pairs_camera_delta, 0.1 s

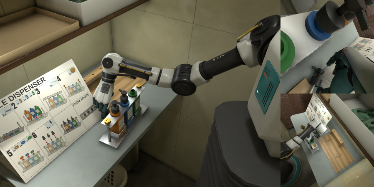R -159 69 1103, -18 64 75, -21 72 -66, 38, tips 15 10 124, 15 83 126, 7 44 74, -10 40 66, -22 39 60. Base. Camera 808, 0 -77 -63

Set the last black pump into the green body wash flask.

position x=-1 y=+4 z=+4 grip=+1 thumb thumb_x=+0 thumb_y=+0 thumb_z=+0 index index_x=+0 index_y=+1 index_z=+0 middle middle_x=+0 middle_y=+0 middle_z=+0 ring ring_x=+0 ring_y=+0 ring_z=+0 little little_x=+0 little_y=+0 little_z=+0 | base forward=+0 left=+0 turn_left=+0.0
